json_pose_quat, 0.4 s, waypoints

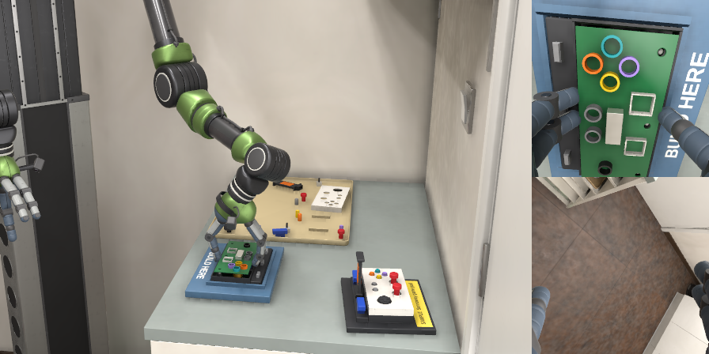R 310 -221 1003, 58 0 -82, 82 0 58, 126, tips 0 -75 146, 12 74 147, -12 74 147. L 500 178 881, -2 3 -100, -75 -66 0, 69, tips 0 43 145, 12 -43 146, -12 -43 147. Base. Camera 1600 -653 1534, -73 61 -32, 64 77 0
{"right": {"position": [0.310, -0.221, 1.003], "rotation": [0.216, 0.675, 0.673, 0.213], "gripper": 0.126, "thumb": [0.000, -0.075, 0.146], "index": [0.012, 0.074, 0.147], "middle": [-0.012, 0.074, 0.147]}, "left": {"position": [0.500, 0.178, 0.881], "rotation": [0.008, -0.910, 0.414, 0.012], "gripper": 0.069, "thumb": [0.000, 0.043, 0.145], "index": [0.012, -0.043, 0.146], "middle": [-0.012, -0.043, 0.147]}, "base": [0.000, 0.000, 0.000]}

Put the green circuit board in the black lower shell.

{"left": {"rotation": [0.008, -0.910, 0.414, 0.013], "gripper": 0.074, "thumb": [0.000, 0.046, 0.145], "index": [0.012, -0.047, 0.147], "middle": [-0.012, -0.047, 0.147]}}
